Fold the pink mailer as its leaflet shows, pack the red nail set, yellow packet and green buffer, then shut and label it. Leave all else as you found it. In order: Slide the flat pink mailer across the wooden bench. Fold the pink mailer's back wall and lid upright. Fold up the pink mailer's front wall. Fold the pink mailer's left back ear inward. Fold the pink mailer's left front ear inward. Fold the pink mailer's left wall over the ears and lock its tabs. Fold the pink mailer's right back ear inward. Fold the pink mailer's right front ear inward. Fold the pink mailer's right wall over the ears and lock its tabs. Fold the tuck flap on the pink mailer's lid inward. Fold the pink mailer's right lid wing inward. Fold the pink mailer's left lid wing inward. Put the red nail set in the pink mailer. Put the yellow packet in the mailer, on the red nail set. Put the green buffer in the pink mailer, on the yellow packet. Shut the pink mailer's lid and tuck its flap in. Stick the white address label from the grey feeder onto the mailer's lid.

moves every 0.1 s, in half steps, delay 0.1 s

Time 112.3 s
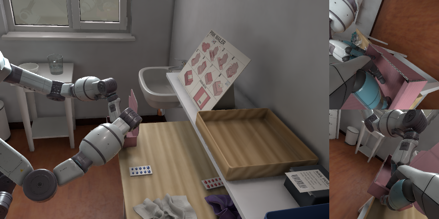C531 R464730545500600500474500596000t523557651i523582654m509556579e401706443 L464732586550584521488483598022t521472653i524413654m509446593e349720653

R545502464500506500500 L549506466i500500501
R547502462500506500500 L551506464503502500500i499498500
R545502464500506500500 L550508467503502500500i499496500
R545502464t502513495 L550508467i499495500
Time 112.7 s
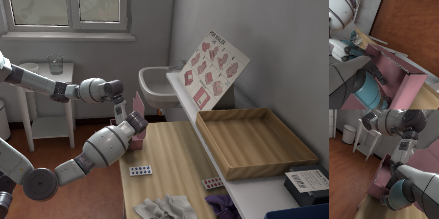C531 R474730537500600501478499598000t522557652i523582654m509556579e403704443 L474732579549585521490482598021t521472653i524414654m509446593e359717645

R545500464500502500500 L552508466500502500500i499495501
R546500465500502500500 L552508466500502500500i499494501
R546500465499504498500 L552510466502502499500i498494501
R546498465 L552510466502502499500i499493501
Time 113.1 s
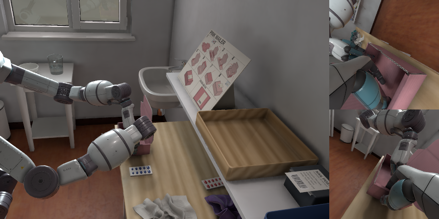C531 R484730530499600501480499598000t522557652i523582654m509556579e405701444 L485732572549585519492482598022t521472653i523413654m509446593e368714636

R545498466500502500500e514474505 L551512464501502502500i499493501
R542498469500502500500 L547512470503502500500i499492501
R526500481 Li499491501
R508500497 L504514499
